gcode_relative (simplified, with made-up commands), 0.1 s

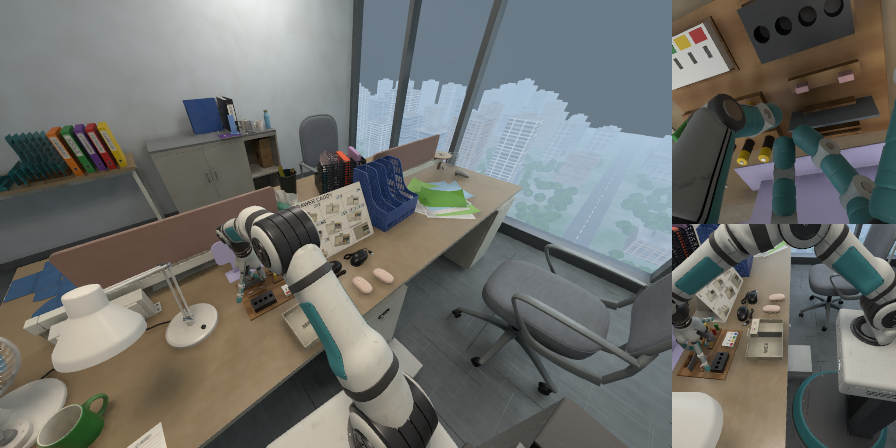R 683 91 850, 3 -17 -98, 95 32 -3, 15, tips 0 -16 146, 113 -36 129, 9 12 146, -9 12 147, -112 -36 130. Base. Camera 17 142 1550, 68 -42 -60, -52 -85 0

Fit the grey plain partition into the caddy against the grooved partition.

G91 G1 X14.2 Y10.9 Z-6.4 A-0.6 B-0.9 C-4.9 S14.4
